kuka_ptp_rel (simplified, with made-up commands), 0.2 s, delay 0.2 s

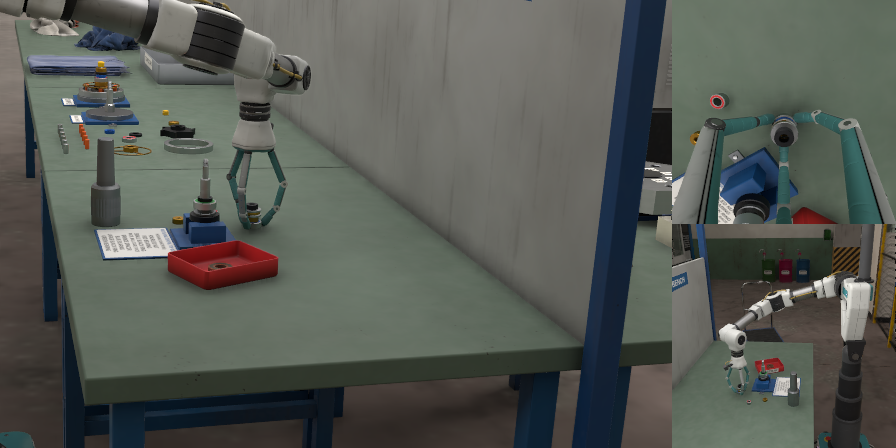R joints 76 9 -97 61 -99 75 -60, 572 65 16, 0 0 -100, 41 -91 0, 34, tips 0 -22 199, 21 11 199, -21 12 199. Torso joints 420. Base. Camera -57 -1966 610, 36 89 -27, 93 -36 5

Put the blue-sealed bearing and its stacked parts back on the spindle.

PTP_REL {A1 3.19, A2 1.03, A3 1.39, A4 2.87, A5 1.70, A6 3.22, A7 1.21}
GRIP(19.0)
